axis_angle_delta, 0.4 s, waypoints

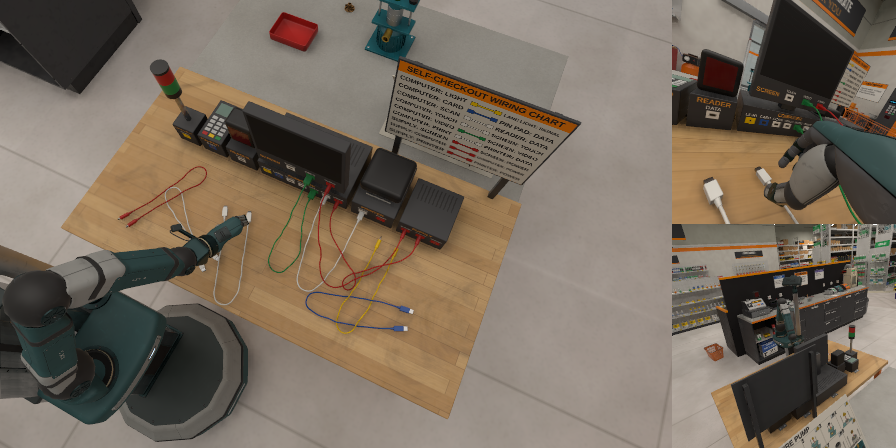R 171 530 910, -18 45 -88, 60 76 27, 15, tips 15 25 125, 15 68 125, 6 43 74. Base. Camera 633 268 2088, -15 31 -94, 90 44 0

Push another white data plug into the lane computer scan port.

position: 0.5 -0.2 -0.2; rotation: 0.44 0.69 -0.57 10.4; gripper: 1.6; index: 0.0 0.0 0.0; middle: 0.0 0.0 0.0
base: 0.0 0.0 0.0
